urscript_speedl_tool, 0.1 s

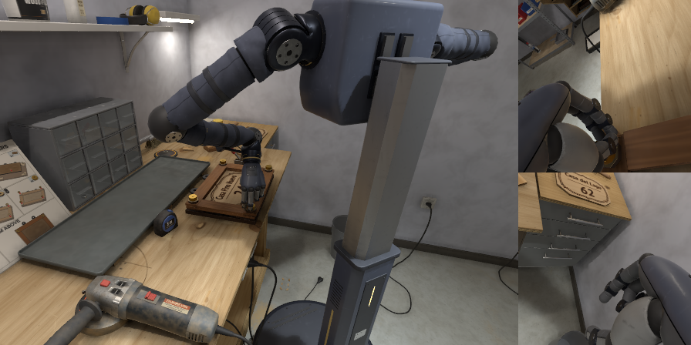R 472 338 1340, 0 100 0, -60 0 80, 18, tips 15 24 125, 15 69 126, 6 44 74, -9 40 66, -21 39 60. L -21 518 797, 0 100 -1, -8 1 100, 0, tips 20 -45 120, 22 -55 123, 5 -59 123, -9 -40 58, -21 -40 52. Base. Camera 586, 2 45 90, 100 -4 0

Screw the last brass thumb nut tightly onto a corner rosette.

speedl(in_tool([0.000, 0.000, 0.000, 0.00, 0.00, 0.00]), a=5) # right
rq_move(208) # right
set_thumb([0.000, 0.000, 0.000]) # right
set_index([0.000, 0.000, 0.000]) # right
set_middle([0.000, 0.000, 0.000]) # right
set_ring([0.000, 0.000, 0.000]) # right
set_little([0.000, 0.000, 0.000]) # right
speedl(in_tool([0.000, 0.000, 0.000, -0.01, -0.01, 0.05]), a=5) # left
rq_move(255) # left
set_thumb([0.000, 0.000, 0.000]) # left
set_index([-0.003, 0.010, -0.007]) # left
set_middle([0.002, 0.011, 0.001]) # left
set_ring([-0.004, -0.008, -0.010]) # left
set_little([0.000, 0.000, 0.000]) # left
set_base([0.000, 0.000, 0.00])
